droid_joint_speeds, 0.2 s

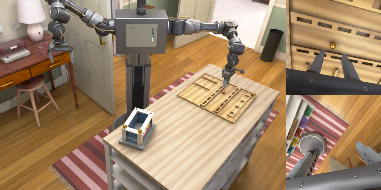R joints -2 128 2 123 -67 31 130, 344 -506 338, 0 0 -100, 0 -100 0, 110. L joints 101 96 -113 108 -79 -5 -34, 288 613 96, 0 0 -100, 70 -71 0, 42. Torso joints 803. Base. Camera 1761 -136 1141, -79 8 -61, 8 100 3

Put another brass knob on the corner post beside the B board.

[0.00, 0.00, 0.00, 0.00, 0.00, 0.00, 0.00, 0.00, -0.15, -0.04, -0.17, -0.10, 0.32, -0.05, -0.08, 0.62, 0.000, 0.000, 0.000, 0.00]
